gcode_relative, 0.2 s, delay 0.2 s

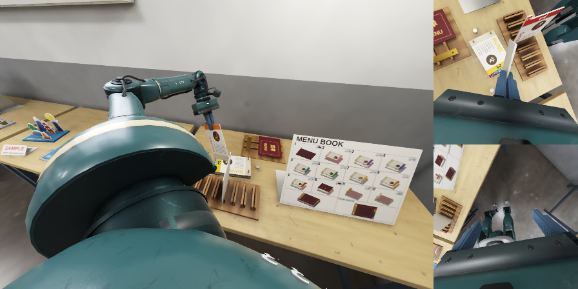R 375 -182 457, 0 0 -100, 0 -100 0, 110. L 344 562 233, 4 -47 -88, -99 -14 2, 2. Base. Head 59 40. Camera 74 73 602, 40 65 -64, 86 -52 0

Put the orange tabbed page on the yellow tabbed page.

T2 G91 G1 X5.2 Y-5.8 Z-14.9 A-13.0 B7.2 C14.9 S0.0
